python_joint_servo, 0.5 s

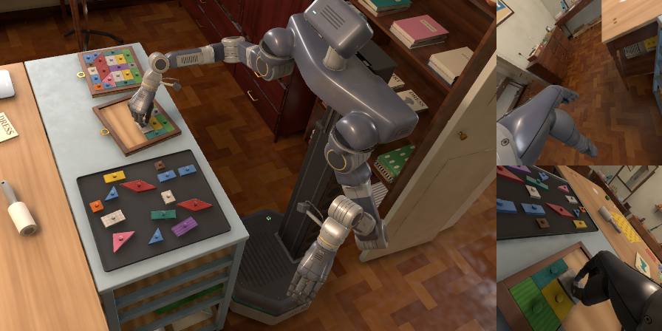R joints 85 63 -87 80 89 -60 -45, 471 -414 43, 0 0 -100, 84 54 0, 3, tips 15 33 124, 16 58 125, 6 45 64, -10 42 58, -22 41 52. L joints 106 38 -61 132 39 -104 16, 310 419 170, 0 0 -100, -87 -50 0, 96, tips 15 12 123, 21 -106 124, 4 -106 125, -13 -107 122, -28 -104 102. Torso joints 616. Base. Camera 848 786 1296, -39 -52 -75, -88 46 14
right.servo_j([1.487, 1.106, -1.521, 1.400, 1.550, -1.049, -0.792])
right.gripper.move(0.003)
right.move_thumb(0.015, 0.033, 0.124)
right.move_index(0.016, 0.058, 0.125)
right.move_middle(0.006, 0.045, 0.064)
right.move_ring(-0.010, 0.042, 0.058)
right.move_little(-0.022, 0.041, 0.052)
left.servo_j([1.858, 0.663, -1.061, 2.308, 0.686, -1.815, 0.288])
left.gripper.move(0.096)
left.move_thumb(0.015, 0.012, 0.123)
left.move_index(0.021, -0.106, 0.124)
left.move_middle(0.004, -0.106, 0.125)
left.move_ring(-0.013, -0.107, 0.122)
left.move_little(-0.028, -0.104, 0.102)
torso.move(0.616)
base.move(0.000, 0.000, 0.000)

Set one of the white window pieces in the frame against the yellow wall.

right.servo_j([1.502, 1.091, -1.532, 1.411, 1.536, -1.042, -0.794])
right.gripper.move(0.000)
right.move_thumb(0.016, 0.040, 0.122)
right.move_index(0.017, 0.051, 0.123)
right.move_middle(0.006, 0.044, 0.065)
right.move_ring(-0.010, 0.041, 0.058)
right.move_little(-0.021, 0.041, 0.053)
